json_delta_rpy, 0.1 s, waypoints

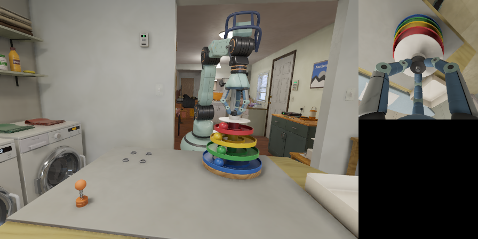R 427 109 250, 1 0 -100, -12 99 0, 28, tips 0 -23 146, 20 10 146, -17 10 146. Base. Camera 1110 -45 321, -98 -11 -17, -12 99 2

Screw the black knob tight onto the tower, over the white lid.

{"arm": {"position": {"x": -1.3, "y": 0.7, "z": -2.2}, "rotation": {"roll": 0.0, "pitch": 0.3, "yaw": -39.3}, "grip": 0.09, "thumb": {"thumb_x": 0.0, "thumb_y": 19.4, "thumb_z": -8.9}, "index": {"index_x": -21.4, "index_y": -12.9, "index_z": -12.3}, "middle": {"middle_x": 20.4, "middle_y": -12.9, "middle_z": -11.9}}, "base": {"forward": -0.4, "left": 0.3, "turn_left": 0.0}}
